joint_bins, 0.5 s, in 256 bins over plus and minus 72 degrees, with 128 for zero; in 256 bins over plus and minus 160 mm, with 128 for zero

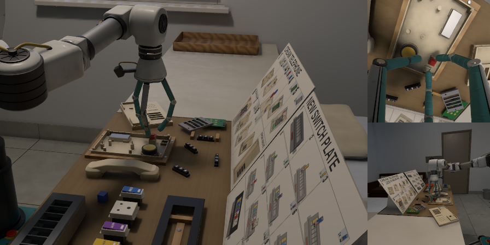R joints 85 32 -76 111 83 -99 -9, 574 -55 836, -1 4 -100, 8 100 4, 36, tips 0 -25 199, 22 12 199, -22 12 199. Torso joints 250. Camera 809 -1050 1295, -13 91 -40, 99 15 2

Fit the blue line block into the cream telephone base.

124 159 133 141 130 129 190 55 128 128 128 128 128 128 128 128 128 129
